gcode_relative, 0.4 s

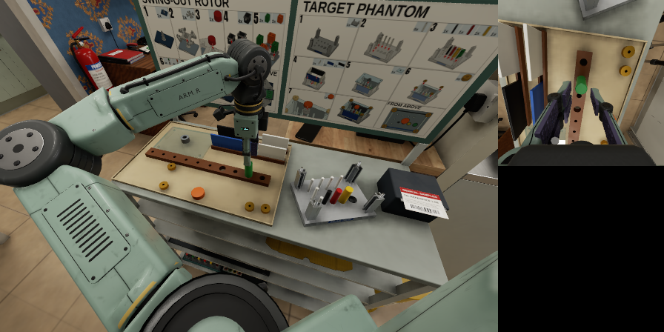R 595 -185 968, 0 0 -100, -83 55 0, 33. Base. Head -23 47. Camera 229 -31 1347, 63 -27 -73, -39 -92 0

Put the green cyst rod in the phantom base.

G91 G1 X0.3 Y-0.3 Z-31.6
